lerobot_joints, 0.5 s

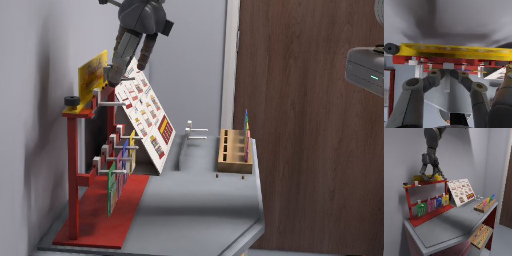R joints 5 30 11 100 -33 36 117, 713 13 330, 37 -9 -92, -23 -97 0, 7, tips 0 -17 176, 30 126 155, 0 13 178, -30 126 155. Torso joints 922. Base. Camera 775 1270 564, -17 -95 -27, -99 17 4
{"j1.pos": 5.1, "j2.pos": 29.7, "j3.pos": 11.5, "j4.pos": 100.5, "j5.pos": -33.4, "j6.pos": 35.7, "j7.pos": 116.9, "grip.pos": 5, "thumb_x.pos": 0.0, "thumb_y.pos": -17.3, "thumb_z.pos": 175.7, "index_x.pos": 30.3, "index_y.pos": 126.2, "index_z.pos": 155.3, "middle_x.pos": 0.0, "middle_y.pos": 13.4, "middle_z.pos": 178.3, "ring_x.pos": -30.3, "ring_y.pos": 126.4, "ring_z.pos": 155.3, "t1.pos": 922.4, "forward.pos": 0.0, "left.pos": 0.0, "turn_left.pos": 0.0}

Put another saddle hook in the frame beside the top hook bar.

{"j1.pos": 4.8, "j2.pos": 30.0, "j3.pos": 11.2, "j4.pos": 100.2, "j5.pos": -33.5, "j6.pos": 35.1, "j7.pos": 117.4, "grip.pos": 0, "thumb_x.pos": 0.0, "thumb_y.pos": -11.6, "thumb_z.pos": 173.6, "index_x.pos": 30.3, "index_y.pos": 126.3, "index_z.pos": 155.2, "middle_x.pos": 0.0, "middle_y.pos": 4.5, "middle_z.pos": 174.6, "ring_x.pos": -30.3, "ring_y.pos": 126.5, "ring_z.pos": 155.3, "t1.pos": 922.4, "forward.pos": 0.1, "left.pos": 0.0, "turn_left.pos": 0.0}
